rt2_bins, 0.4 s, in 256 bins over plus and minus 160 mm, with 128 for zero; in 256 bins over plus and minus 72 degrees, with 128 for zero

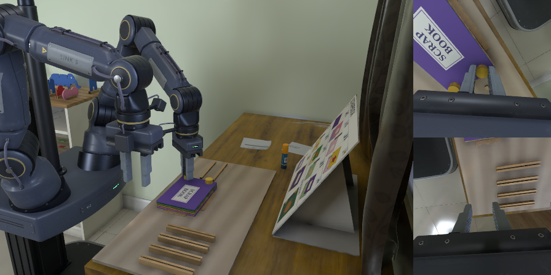R 459 -238 160, -1 0 -100, 100 -6 -1, 36. L 457 31 46, 1 0 -100, -75 66 0, 21. Base. Camera 838 -817 510, -33 88 -35, 93 36 1

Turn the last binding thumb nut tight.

0 128 128 128 128 128 128 172 128 128 128 128 128 50 239 128 128 128
